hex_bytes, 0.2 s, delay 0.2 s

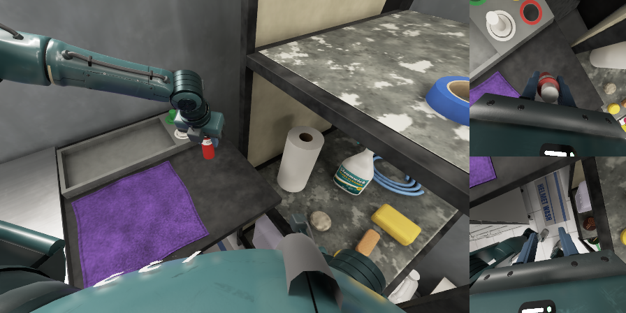R 87 503 127, -31 90 30, 86 13 50, 42. L -75 418 435, 9 94 32, 97 0 -25, 33. Base. Head 15 48. Camera 1423, 0 74 67, 100 0 0

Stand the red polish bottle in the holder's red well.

8008008008008008009E5A3F76088D8868076A8BBF800800800800800
